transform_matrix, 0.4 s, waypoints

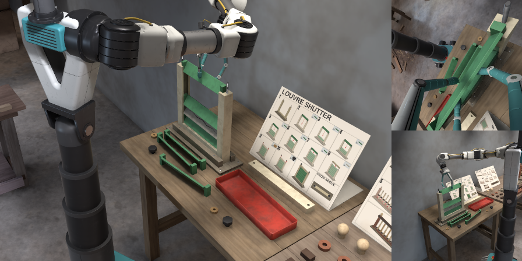R 555 -134 334, -45 20 -87, 79 -35 -50, 51, tips 0 -2 198, 40 26 200, -40 25 200. Base. Camera -870 -965 1206, 71 42 -56, 52 -86 0
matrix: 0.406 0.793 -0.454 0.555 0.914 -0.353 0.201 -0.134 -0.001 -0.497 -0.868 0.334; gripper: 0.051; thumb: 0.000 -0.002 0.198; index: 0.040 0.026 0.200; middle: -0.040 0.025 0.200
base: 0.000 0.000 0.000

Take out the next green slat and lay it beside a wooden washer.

matrix: 0.399 0.793 -0.460 0.554 0.917 -0.347 0.197 -0.133 -0.003 -0.500 -0.866 0.334; gripper: 0.032; thumb: 0.000 0.004 0.197; index: 0.034 0.020 0.199; middle: -0.032 0.019 0.199
